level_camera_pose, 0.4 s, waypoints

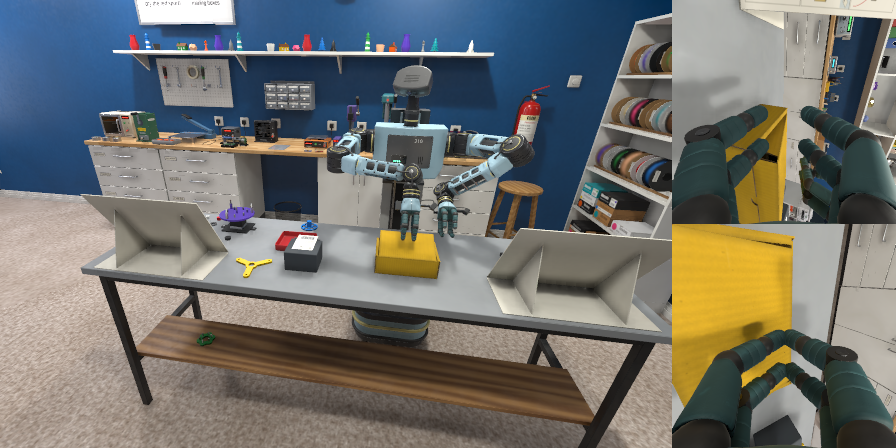R 262 504 1002, -7 87 -48, -13 -49 -86, 0, tips 19 -4 131, 19 6 132, -19 7 131, -19 -4 131. L 431 516 1084, -15 35 -92, -5 -94 -35, 29, tips 18 23 131, 19 -22 131, -19 -23 131, -19 23 131. Base. Camera 637, 1 42 91, 100 -2 0
R565626500493587452487451414000t500500500i500500500m500500500r500500500 L608629521485535408495406465029t500500500i500500500m500500500r500500500 B500500500

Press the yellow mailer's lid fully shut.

R567628514493589455487454412001t500501499i500495497m500496498r500502498 L611628520485535407494406465029 B499500500
